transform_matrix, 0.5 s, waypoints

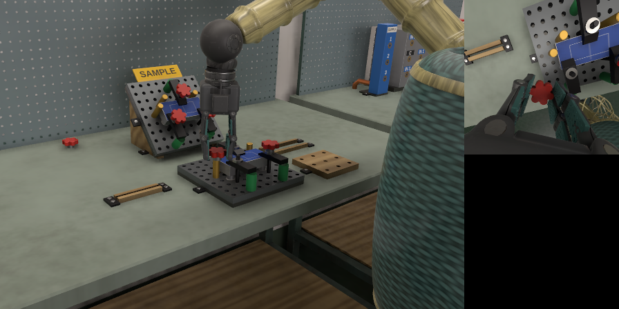R 516 197 123, 0 2 -100, -56 -83 -1, 37. Base. Camera -259 804 489, 71 -60 -36, -63 -77 3
matrix: 0.826 -0.563 -0.004 0.516 -0.563 -0.826 0.019 0.197 -0.014 -0.014 -1.000 0.123; gripper: 0.037
base: 0.000 0.000 0.000

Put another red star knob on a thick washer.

matrix: 0.918 -0.396 -0.018 0.522 -0.396 -0.918 0.010 0.131 -0.021 -0.002 -1.000 0.128; gripper: 0.000
